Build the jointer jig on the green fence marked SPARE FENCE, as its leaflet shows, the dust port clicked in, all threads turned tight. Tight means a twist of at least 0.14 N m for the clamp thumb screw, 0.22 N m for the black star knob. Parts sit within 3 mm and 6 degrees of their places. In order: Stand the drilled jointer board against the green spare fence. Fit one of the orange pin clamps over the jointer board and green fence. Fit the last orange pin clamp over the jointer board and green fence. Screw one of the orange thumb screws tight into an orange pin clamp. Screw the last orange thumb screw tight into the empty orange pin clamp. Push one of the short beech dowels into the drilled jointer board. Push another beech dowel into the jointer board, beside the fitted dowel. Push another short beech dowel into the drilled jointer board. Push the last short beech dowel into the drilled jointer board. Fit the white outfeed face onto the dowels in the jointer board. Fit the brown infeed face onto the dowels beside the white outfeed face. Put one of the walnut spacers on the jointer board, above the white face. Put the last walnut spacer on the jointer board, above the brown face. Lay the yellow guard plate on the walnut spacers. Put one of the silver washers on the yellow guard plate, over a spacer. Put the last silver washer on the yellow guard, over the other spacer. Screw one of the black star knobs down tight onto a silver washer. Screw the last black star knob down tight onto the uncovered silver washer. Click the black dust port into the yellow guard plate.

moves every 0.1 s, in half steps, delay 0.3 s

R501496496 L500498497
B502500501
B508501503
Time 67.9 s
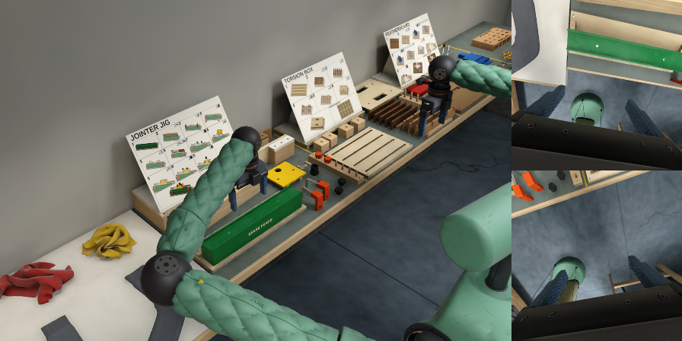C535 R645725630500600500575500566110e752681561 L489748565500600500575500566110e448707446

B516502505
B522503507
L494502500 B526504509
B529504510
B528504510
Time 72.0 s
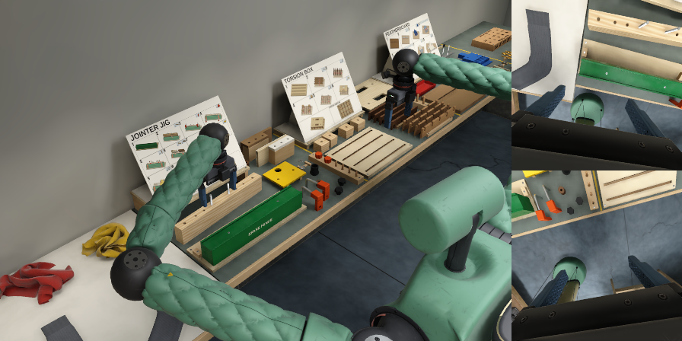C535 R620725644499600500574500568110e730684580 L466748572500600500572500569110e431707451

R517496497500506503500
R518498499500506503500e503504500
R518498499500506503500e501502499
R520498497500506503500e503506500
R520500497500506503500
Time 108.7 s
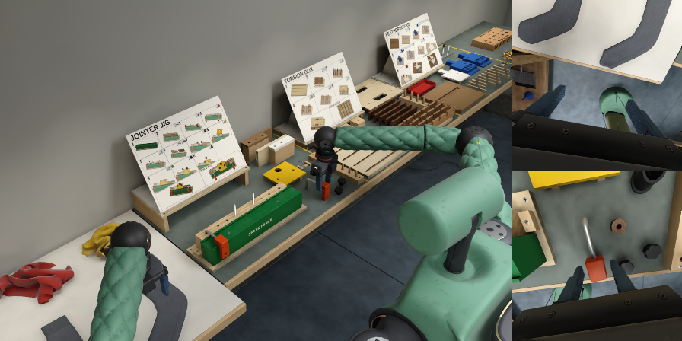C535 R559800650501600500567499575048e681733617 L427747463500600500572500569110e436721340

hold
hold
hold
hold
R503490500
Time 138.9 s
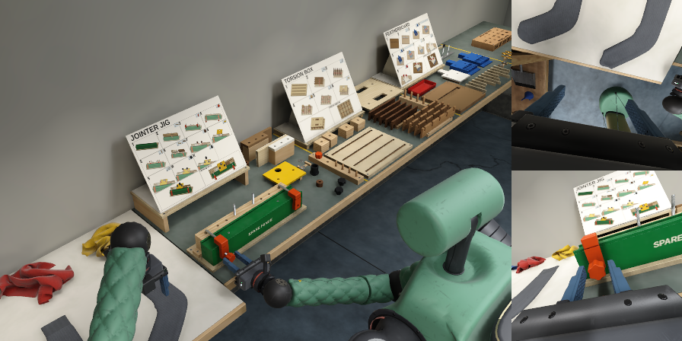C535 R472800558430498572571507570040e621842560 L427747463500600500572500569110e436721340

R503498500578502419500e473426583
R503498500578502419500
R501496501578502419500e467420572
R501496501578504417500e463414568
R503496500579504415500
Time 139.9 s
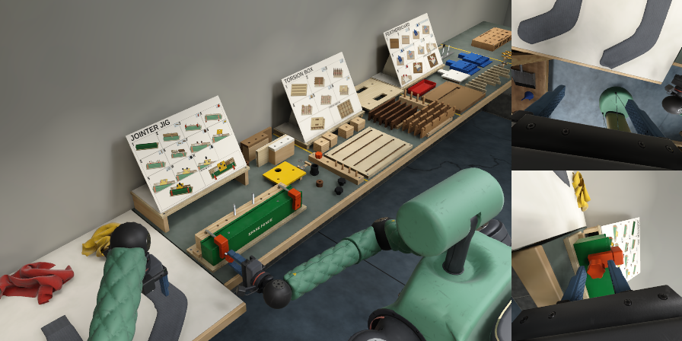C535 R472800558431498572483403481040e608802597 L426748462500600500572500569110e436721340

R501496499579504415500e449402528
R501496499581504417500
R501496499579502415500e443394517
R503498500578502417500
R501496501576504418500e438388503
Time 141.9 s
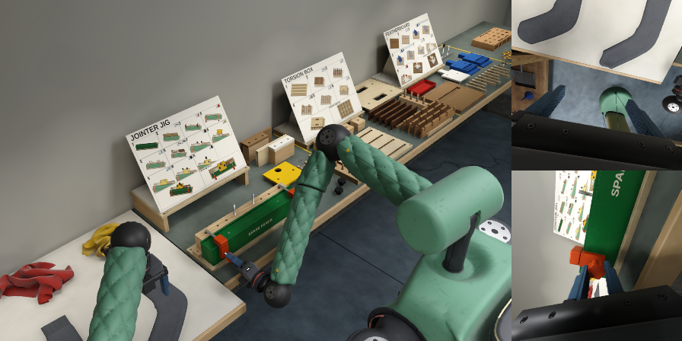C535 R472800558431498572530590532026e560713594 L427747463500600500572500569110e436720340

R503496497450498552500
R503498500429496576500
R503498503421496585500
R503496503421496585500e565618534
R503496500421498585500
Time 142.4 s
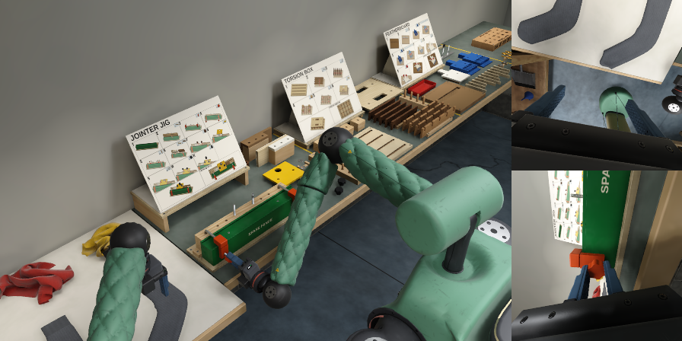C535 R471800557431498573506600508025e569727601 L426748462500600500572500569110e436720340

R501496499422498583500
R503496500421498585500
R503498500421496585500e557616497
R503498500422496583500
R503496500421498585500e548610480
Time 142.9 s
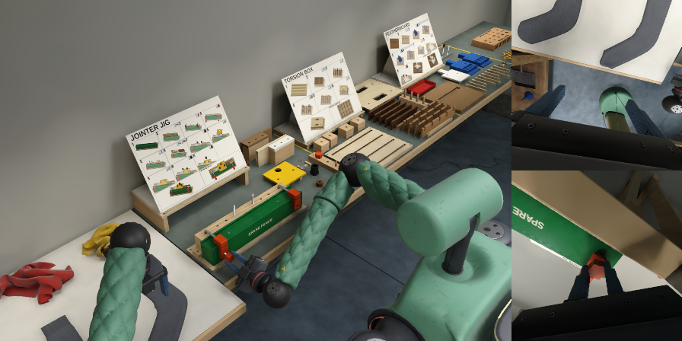C535 R471800558431498573438554443025e588760608 L426747462500600500572500570110e436721340

R503496500421498585500
R503496500422498583500e542602469
R504498499421498585500
R503498500422500583500e535598456
R503498500422500583500e531590452
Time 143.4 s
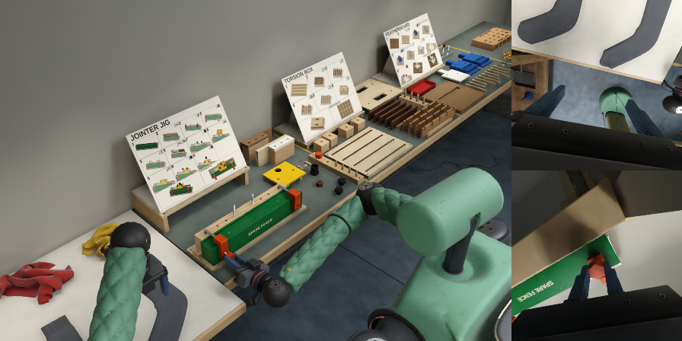C535 R471800558431499572437451439025e602788603 L426747463500600500572500569110e436721340

R503496500421498585500
R504496499422498583500e530588442
R504498499422500583500
R503498500422500583500e520584432
R503498500422500583500
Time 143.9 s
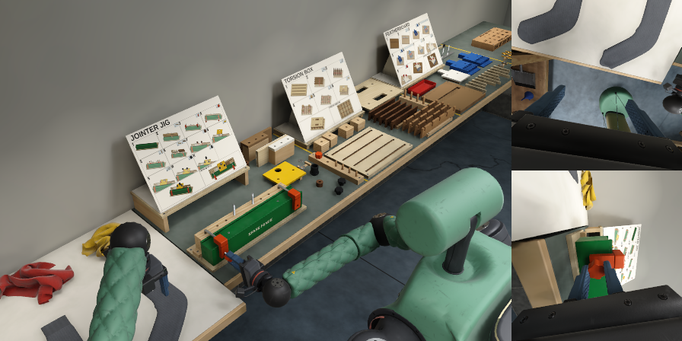C535 R471800558430499572504400502025e613813590 L426748462500600500572500569110e436721340

R503496500422500583500e517578421
R504496499422500583500e513572417
R504496499421498585500
R504496499439500564500e506556424
R504496499472500531500
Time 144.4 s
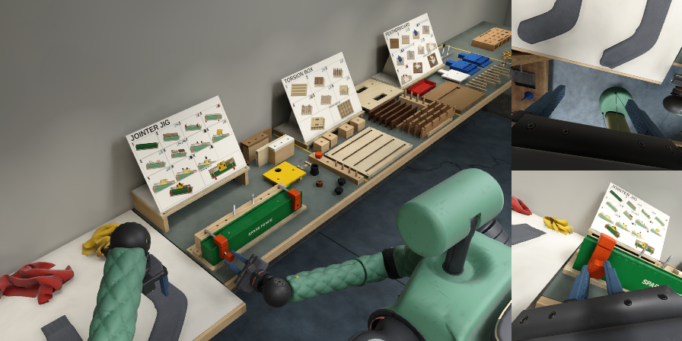C535 R471800558430499572565457562025e620835570 L426747462500600500572500569110e436721340

hold
hold
R501496499500502500500
hold
hold
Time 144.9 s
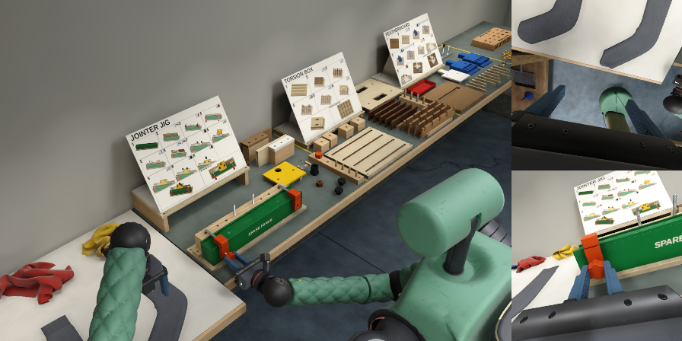C535 R471800558430498571571507570025e622842560 L426748463500600500572500569110e436721341

R503496500500500500514
hold
hold
hold
R503498500507502496500
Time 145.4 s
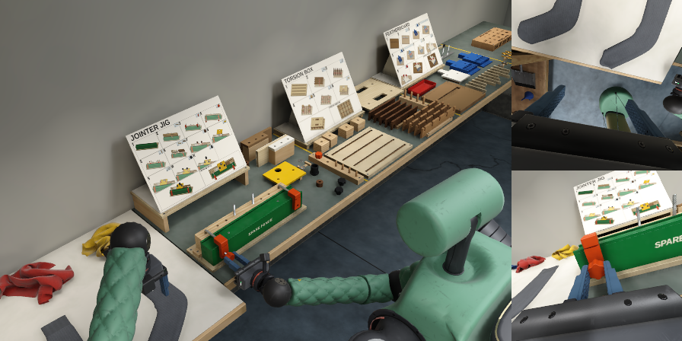C535 R471800558430499572571507570027e621842560 L426748463500600500572500569110e436721340

R501498499534502466500e487470541
R501498499562502435500
R503496503576502421500e476428586
R503498500578502417500e473422586
R503496500578502417500
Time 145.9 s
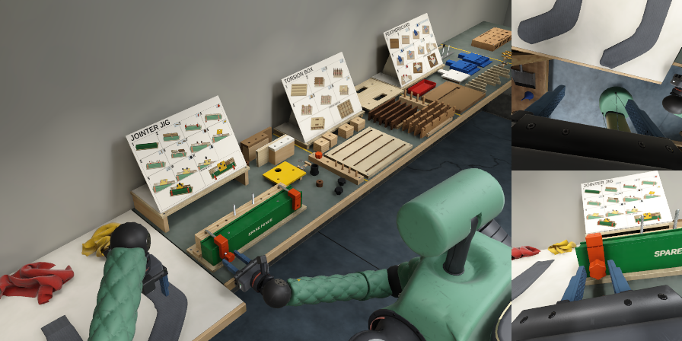C535 R471800558431498572569472566039e620836568 L426747462500600500572500570110e436721340

R503496500579502418500e466418571
R503496500579502418500
R501496501578504417500e463414559
R501496501579504415500
R503496500578502419500e459410549
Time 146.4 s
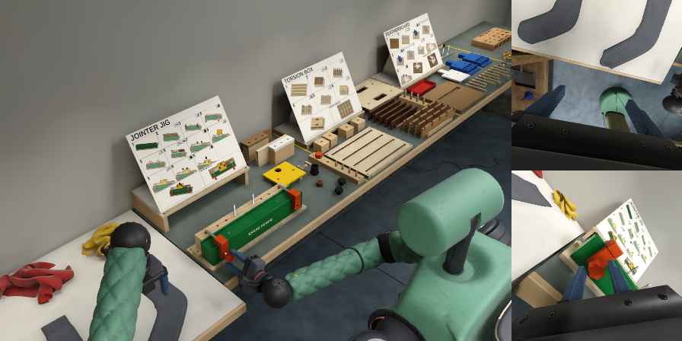C535 R471800558431498572516402512039e613815589 L426748462500600500572500569110e436721340

R503498500578502417500
R501496501576502418500e453404538
R501496499578502417500
R503496500579502418500e449400525
R501496499579502418500
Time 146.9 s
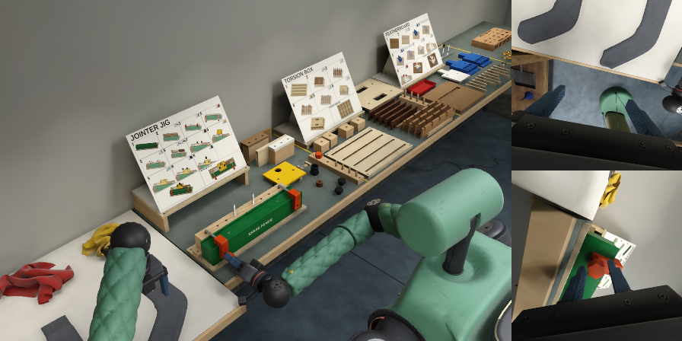C535 R471800558431498572445438445039e602789602 L426747463500600500572500569110e436721340

R501494499581504417500e439392513
R503498500576504418500
R501496501578504417500e436388499
R503498500576504418500
R501496499579502415500
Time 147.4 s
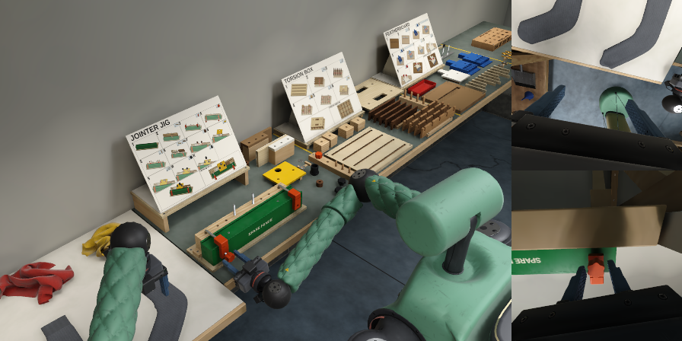C535 R471800558431497572433541438039e588760608 L426748463500600500572500569110e436721340

R501498499578502417500e426384469
R503496500576504418500
R503496500576504418500
R501494499574504421500
R503498497545502452500
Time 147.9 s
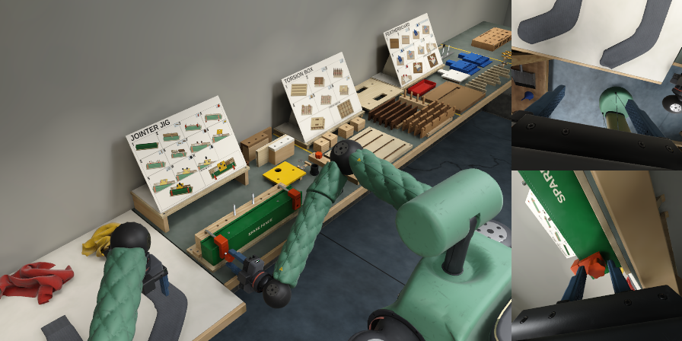C535 R471800558430497572493600497039e570728602 L426748463500600500572500569110e436722340

R504498499513502484472
hold
hold
R501498499500500500500
R501498499494500506500
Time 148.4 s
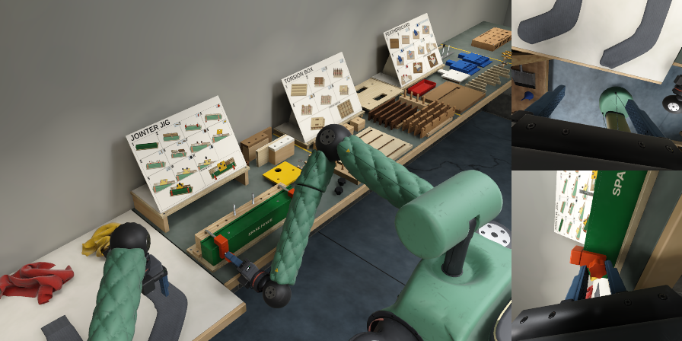C535 R471800558431498572530590532026e561713594 L427747463500600500572500569110e436722341

R501498499465500535500
R501498499435498565500
R504498501424496579500
R504498501421496582500
R503498500421496585500
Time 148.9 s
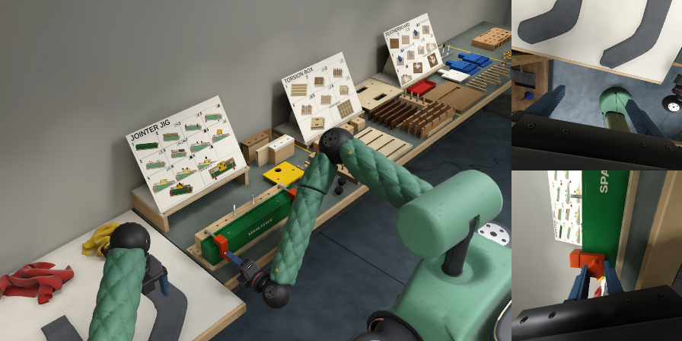C535 R471800558431498573505600508026e567724599 L426748462500600500572500569110e436722341

R501498499422496583500e564624518
R501496499419496586500
R501496499419496583500e557614500
R503498500422496583500
R503496500421498585500e551610486
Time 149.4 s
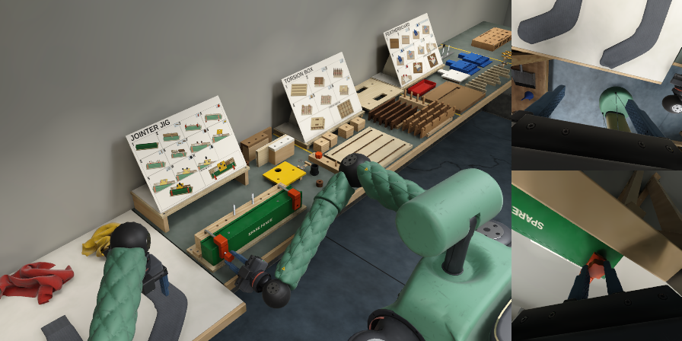C535 R471800558431498573438554443026e586756608 L426747462500600500572500570110e436721340

R503496500421498585500
R503496500421498585500e545606472
R503498500424498585500
R503498500422498583500e538598459
R503498500421498585500
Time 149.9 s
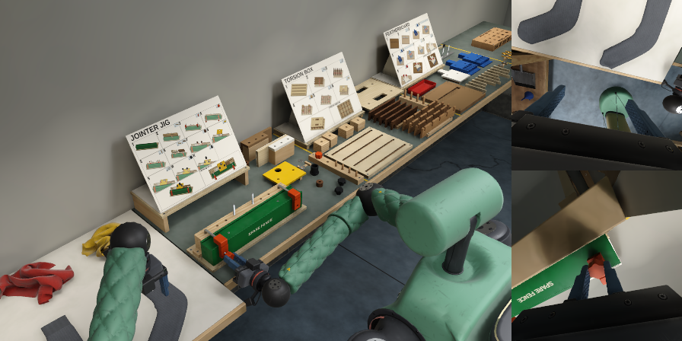C535 R471800558431499572438450440025e601786604 L426748462500600500572500569110e436721340

R503496500422498583500e531590449
R504498499422500583500
R504496499422500583500e524586439
R503498500422500583500
R503496500421498585500e521582428
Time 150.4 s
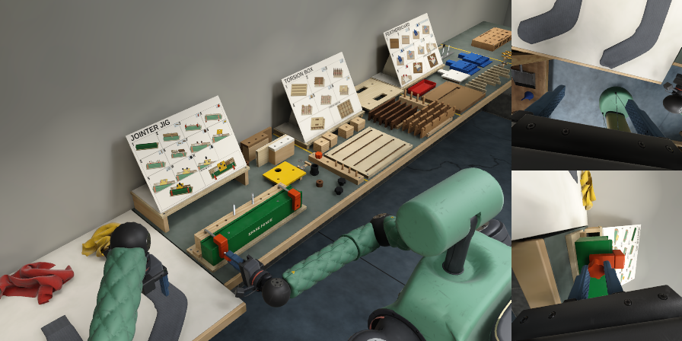C535 R471800559430499572504400502025e612812591 L426747462500600500572500569110e436721340

R504498499422498583500
R503496500419500583500e513578417
R503498500421500582500
R504496499428500578500e507566411
R504496499453500549500
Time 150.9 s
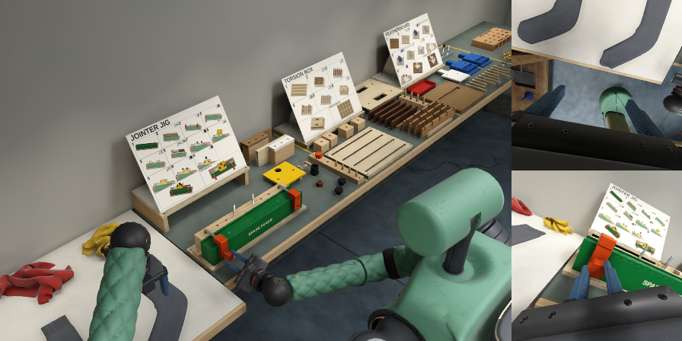C535 R471800559430499571565457563025e619834572 L427748462500600500572500569110e436721340

R503496500482500518500
hold
hold
R503496500500502500514
hold
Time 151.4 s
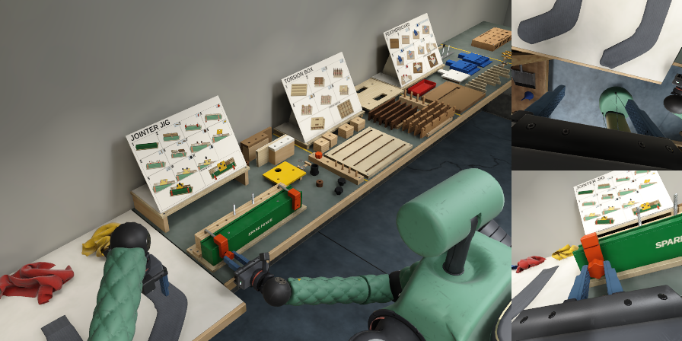C535 R471800559430498571571507570025e621843559 L427748463500600500572500569110e436721341

hold
hold
R501498499507500496500
R501498499534502466500e487470541
R503498500564502434500
R503496500578502419500e476426589
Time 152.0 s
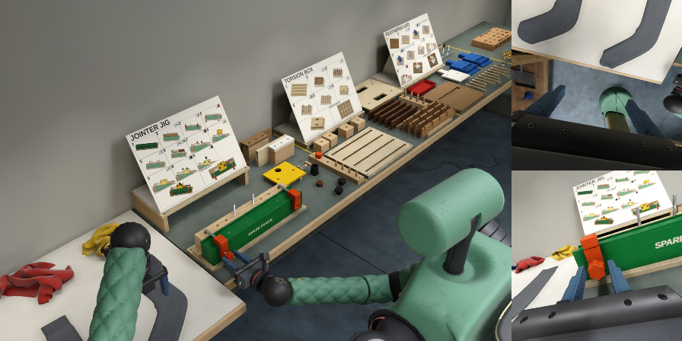C535 R471800559430498572572506570039e621842560 L427747463500600500572500569110e436721340

R503498500579502418500
R501496501576502418500e469420576
R503496500578504417500
R501496499579502418500e463416565
R503498500578502417500e463412562
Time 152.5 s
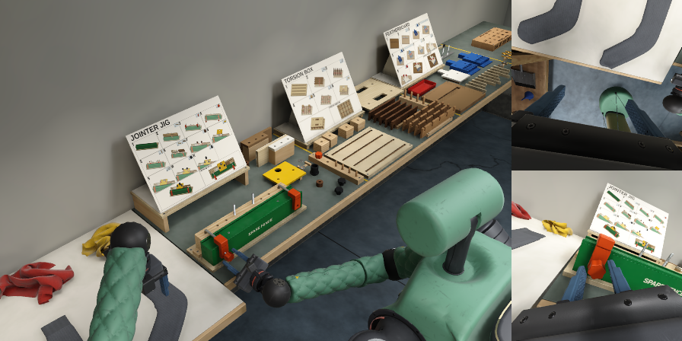C535 R471800559430498572549426546039e616824581 L426748463500600500572500569110e436721340

R503496503578504417500
R501496499576502418500e458412548
R501496499579502418500
R501496501579502418500e453404538
R503498500578502417500
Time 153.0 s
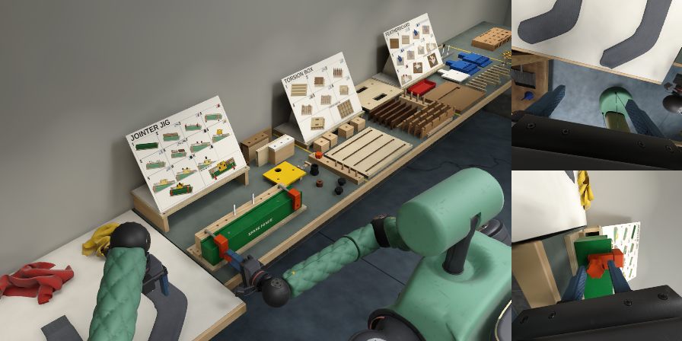C535 R471800559431498573476406475039e607800598 L426748463500600500572500569110e436721340

R503496500578504417500e448398527
R501496499578504417500
R501494499576502418500e443394514
R503498500579502415500
R501496501581502417500
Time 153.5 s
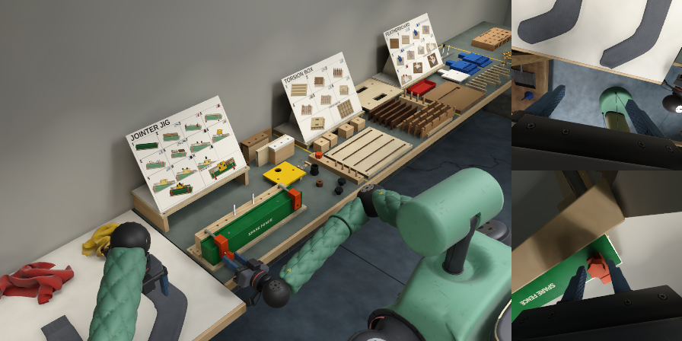C535 R471800559431497572428487431039e594773606 L426747463500600500572500570110e436721340

R501496499579502415500e432386489
R503496500579504415500
R501496499579504418500
R501498499576504418500e425388459 Le496502507
R503498500576504418500
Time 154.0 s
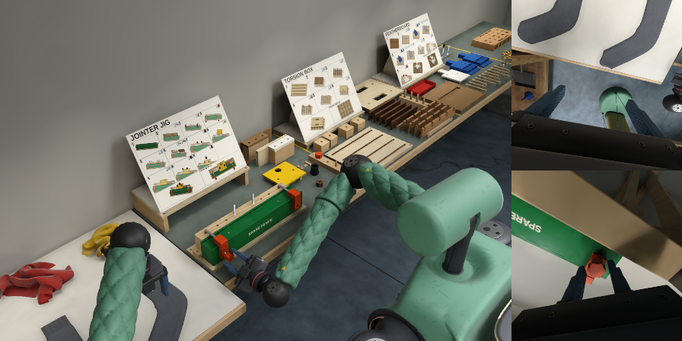C535 R471800559430497572458582462039e578741606 L426747463500600500572500570110e436721340

R503496500572504422500
R503496500544502451500
R503496497516502482472
R504500499
hold
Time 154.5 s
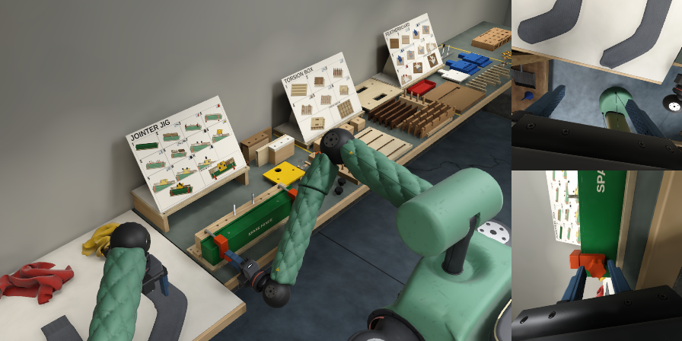C535 R471799559430497572527591530039e561713594 L426748462500600500572500569110e436721340

hold
R501496499
hold
hold
hold
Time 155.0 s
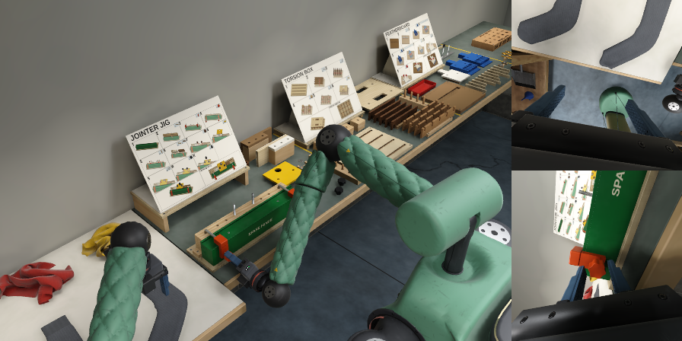C535 R471800559431498572530590532039e560713594 L427747463500600500572500569110e436721340

R503498500494498506500
R503498500465498535500
R501498499436498566500
R504498501425496581500
R503498500419496586500
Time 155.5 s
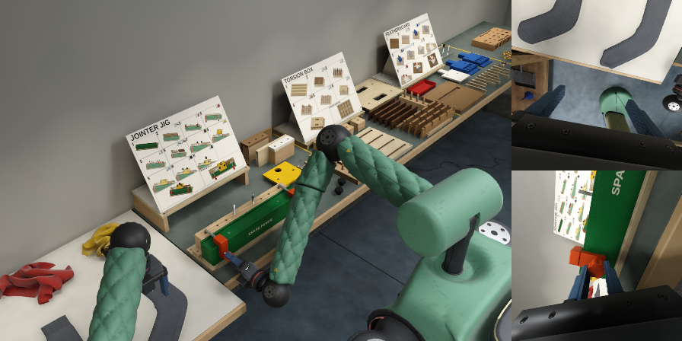C535 R471800559431498572525593527025e564718597 L426748462500600500572500569110e436721340

R503496500421496585500
R503496500419498583500e564624518
R503496500419496586500
R503498500422498583500e555618499
R503498500422498583500
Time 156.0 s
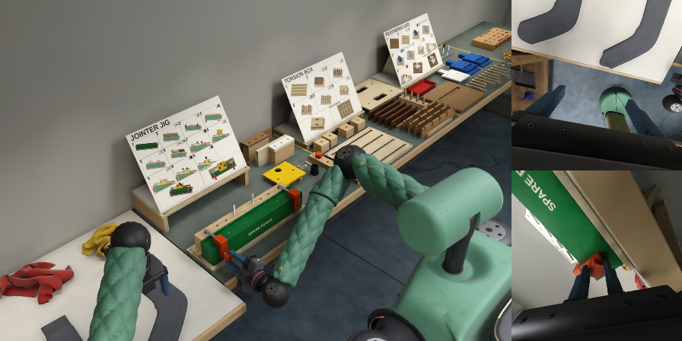C535 R471800559431498572461585465025e579743606 L427747463500600500572500569110e436721340

R503496500421498585500e551614483
R503496500422498583500e541602476
R503496500422498583500
R503498500422498583500e540602463
R501498501422498583500
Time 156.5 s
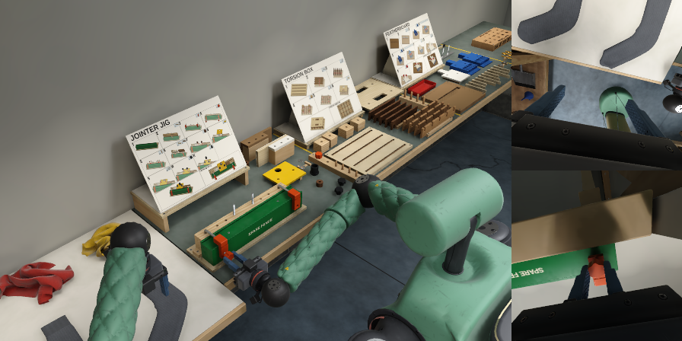C535 R471800559431499572429481432025e598780605 L427747462500600500572500569110e436721340

R501498501422500583500e533596453
R501498501422500583500
R501498501421498582500e528588443
R501498501422498581500e524582442
R501498501421500582500e521584434
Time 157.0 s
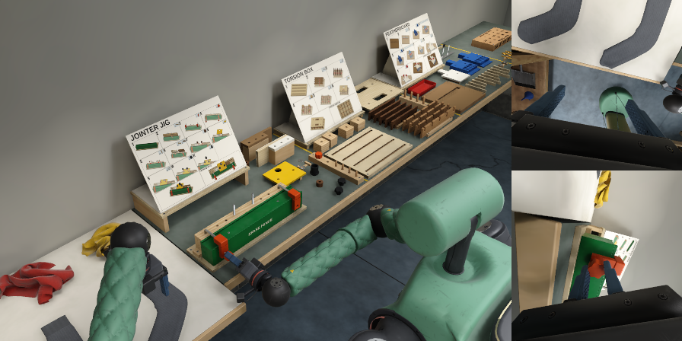C535 R471800559431499572481404480025e610807594 L427747462500600500572500569110e436721340

R501498501421500585500e520584426
R501498501422500583500
R501498501419500583500e514578415
R500496503421498582500
R500496503425500578500e506566412
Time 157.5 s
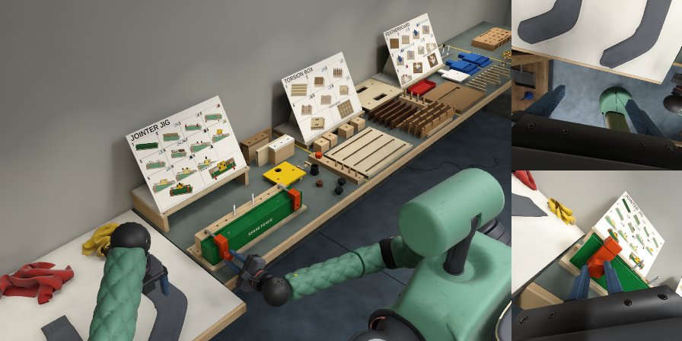C535 R471800559430498572552431549025e618830575 L426747462500600500572500569110e436721340

R500498503455500548500
R500498503483502517500
R500498503497502503500
hold
hold
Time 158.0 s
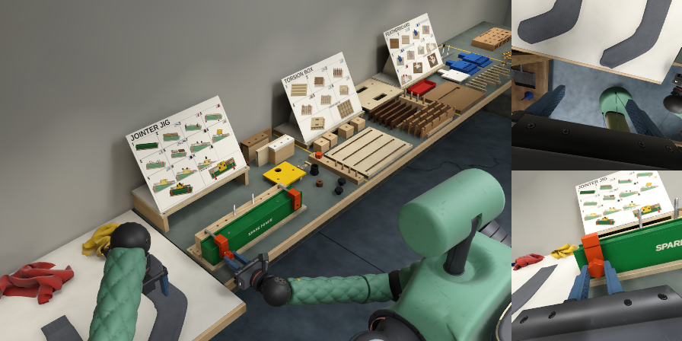C535 R471800559430498571571507570025e621843559 L426747462500600500572500569110e436721341

R500496503501502499514
hold
hold
hold
R503496497506500494500
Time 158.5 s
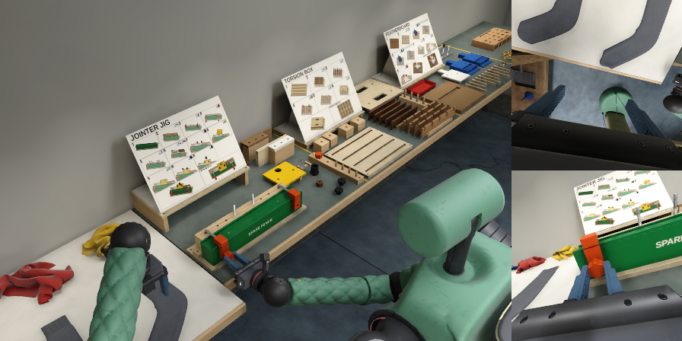C535 R471800559430498571571507570036e621843559 L426748463500600500572500569110e436721341

R503496497533502465500e486470540
R503496497564502434500
R501496499576502421500e476428586
R501498501581502417500
R501496501578502417500e469420579
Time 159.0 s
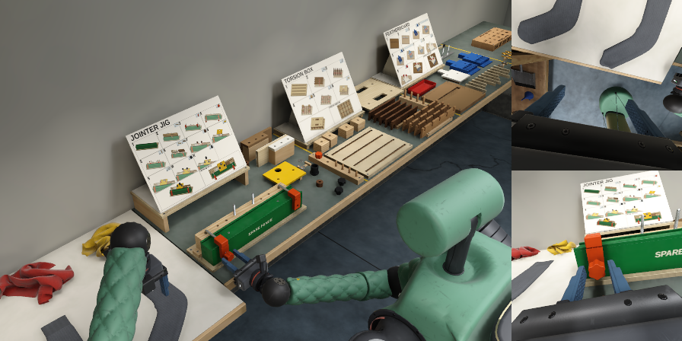C535 R471800559430498572569472566039e620837567 L426747462500600500572500570110e436721340

R503496500578504417500e465416575
R503496500578502419500
R503498500578502417500e465416558
R501496499578504417500
R500496500579502418500e456408549
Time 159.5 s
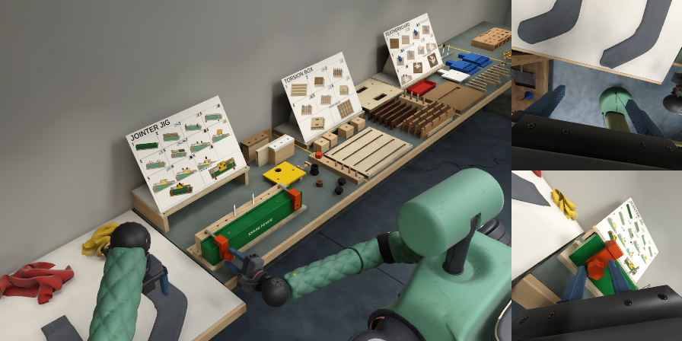C535 R471800559431498572515402511039e613815589 L426748463500600500572500569110e436721340

R501498501578502417500
R503496500578502417500e458406540
R503496497578502417500e450402532
R503494500579502418500
R501496501579502418500e448398521
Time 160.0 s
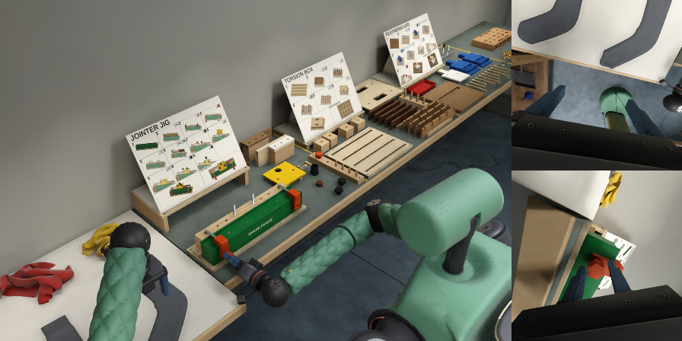C535 R471800559431498572444438445039e603790602 L426748463500600500572500569110e436721340

R501498499578504417500
R501496499579504415500e436388507
R503498500578502417500
R501496499578502417500
R503496500578504417500e429386480
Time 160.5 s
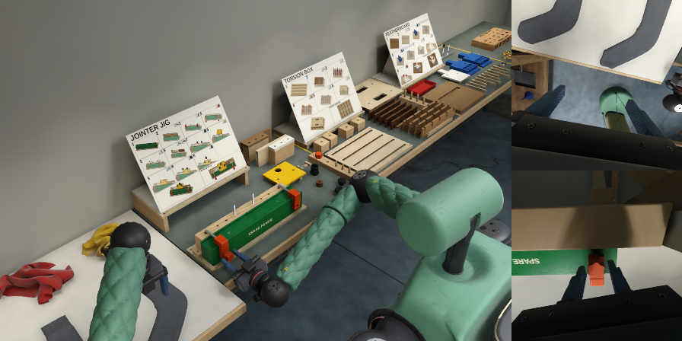C535 R471800559431497572433541438039e589761608 L426748463500600500572500570110e436721340

R503496500578504419500
R501496499581502417500
R501498499576504418500
R503496500571504424500
R503496500542502452500
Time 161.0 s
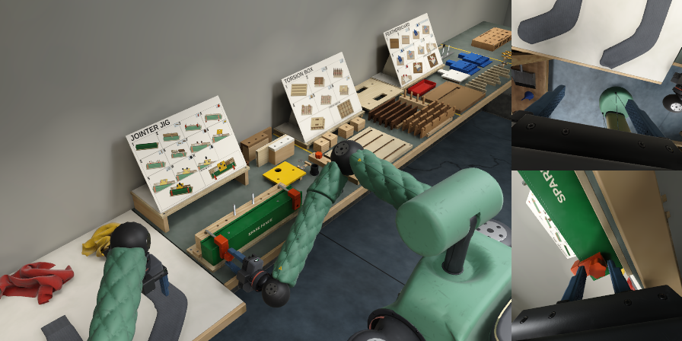C535 R470800559430497571494600499039e570728602 L426748463500600500572500569110e436721340

R503496500516502482472
hold
hold
R501498499
R501498499493500507500
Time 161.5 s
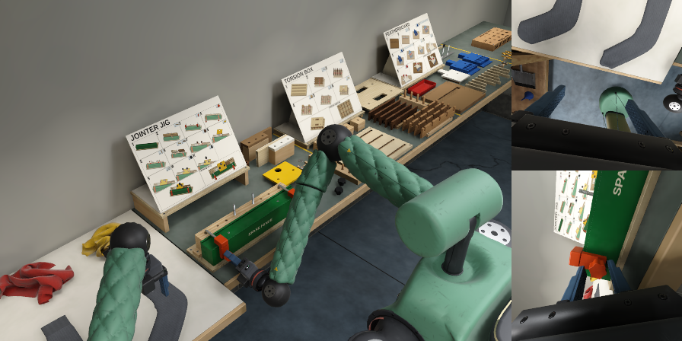C535 R471800559431497572530590532029e561714595 L427747463500600500572500569110e436721340

R500498497465498535500
R501498499436498566500
R503498500422496581500
R503498500418496585500
R503496500418496588500e569626530
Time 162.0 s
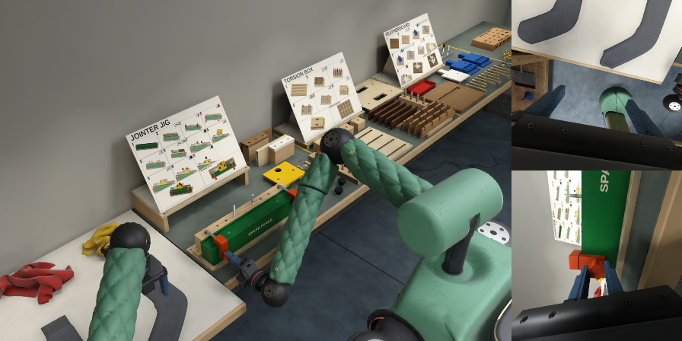C535 R470800559431498573506599509026e568725600 L426748462500600500572500569110e436721340

R503496500419496586500
R501496499421496585500e558618507
R500498500421498585500
R501498501421498585500e552614490
R501498501419496586500
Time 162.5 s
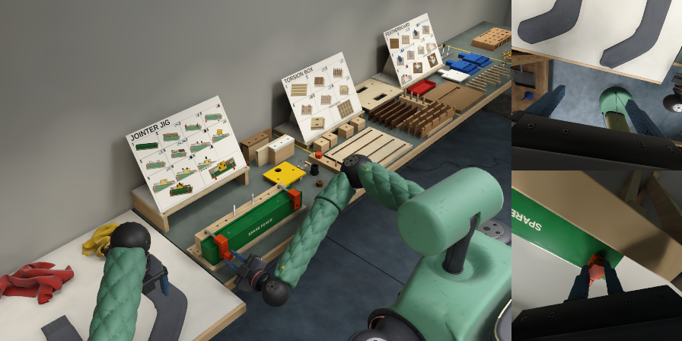C535 R470800559431498572438552442025e587757608 L427748462500600500572500570110e436721340

R501496501421498585500e547608476
R501498501421498585500
R501498501421498585500e540602463
R503498503421498585500
R503496503418498585500e534596452
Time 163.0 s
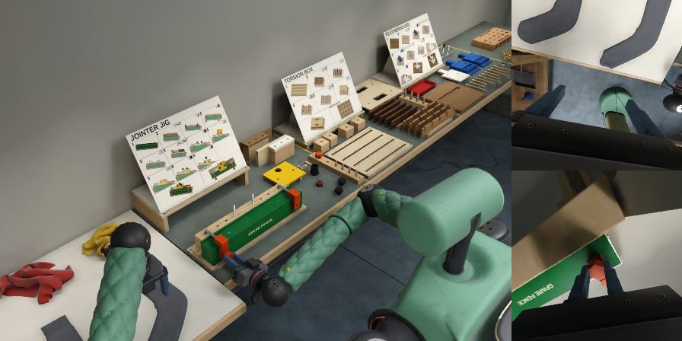C535 R470800559431498572439447441025e602788603 L427747462500600500572500569110e436721340

R501498504418500585500
R500498503418500585500e524590439
R500498503419500583500
R500498503421500582500e520584429
R501498504421500585500e517580426
